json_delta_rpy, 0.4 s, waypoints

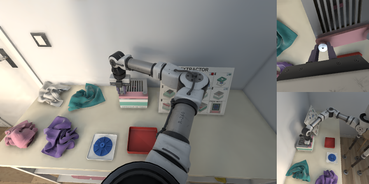R 775 123 137, 0 0 -100, -3 -100 0, 27. Base. Head 2 46. Camera 251 3 678, 70 3 -72, 4 -100 0

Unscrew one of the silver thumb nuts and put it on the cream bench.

{"arm": {"position": {"x": 1.0, "y": 1.0, "z": 1.0}, "rotation": {"roll": 0.5, "pitch": -0.2, "yaw": 42.4}, "grip": 0.34}, "head": {"pan": -0.1, "tilt": -0.1}}
